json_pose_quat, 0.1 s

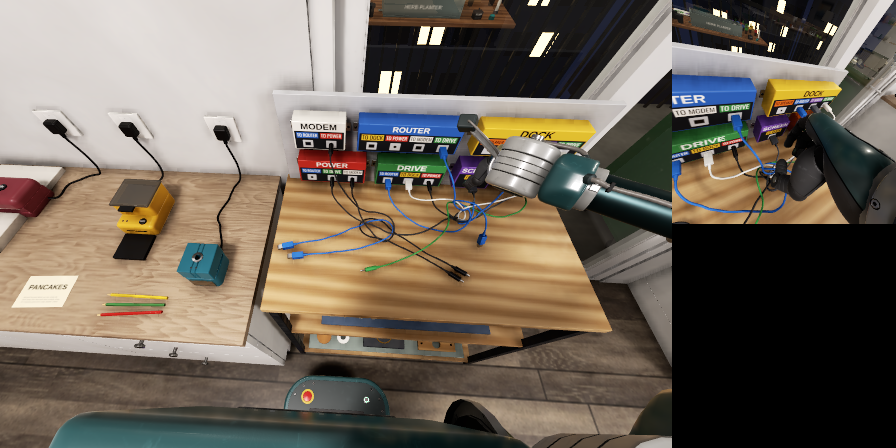R 549 -285 208, 28 14 -95, 70 -71 10, 10, tips 18 29 106, 18 65 107, 6 43 74, -10 40 66, -21 39 59. Base. Head 3 57. Camera 122 -2 663, 54 3 -84, 5 -100 0
{"arm": {"position": [0.549, -0.285, 0.208], "rotation": [0.011, -0.911, -0.380, -0.159], "gripper": 0.010, "thumb": [0.018, 0.029, 0.106], "index": [0.018, 0.065, 0.107], "middle": [0.006, 0.043, 0.074], "ring": [-0.010, 0.040, 0.066], "little": [-0.021, 0.039, 0.059]}, "base": [0.000, 0.000, 0.000], "head": [0.050, 1.001]}

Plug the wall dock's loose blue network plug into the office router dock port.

{"arm": {"position": [0.547, -0.294, 0.201], "rotation": [0.033, -0.880, -0.450, -0.147], "index": [0.018, 0.066, 0.107]}, "head": [0.048, 1.000]}
